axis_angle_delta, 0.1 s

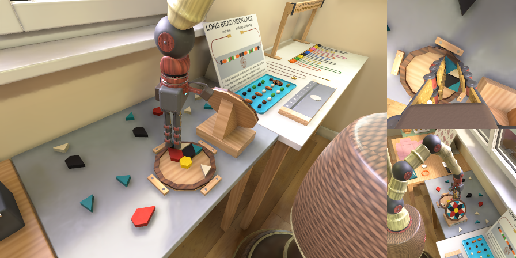R 412 390 810, 0 0 -100, 80 -60 0, 25. Camera 7 527 1202, 69 -33 -64, -39 -92 5

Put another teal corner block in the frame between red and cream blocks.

position: -0.1 0.0 -0.6; rotation: 0.12 -0.19 0.97 0.2; gripper: 2.3
